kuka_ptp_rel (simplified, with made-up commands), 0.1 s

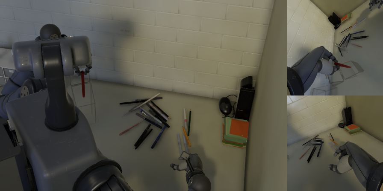R joints 24 21 -49 94 -123 35 -142, 485 80 68, -22 79 -58, 96 27 0, 18, tips 15 24 124, 15 70 125, 6 43 74, -10 41 66, -22 39 60. L joints -23 47 65 127 73 -100 -21, 313 507 276, 3 19 -98, -97 26 2, 0, tips 16 -37 124, 16 -59 125, 6 -45 63, -10 -43 56, -22 -42 51. Torso joints 695. Camera -167 -720 1190, 41 67 -62, 85 -52 1

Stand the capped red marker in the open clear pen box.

R: GRIP(18.0)
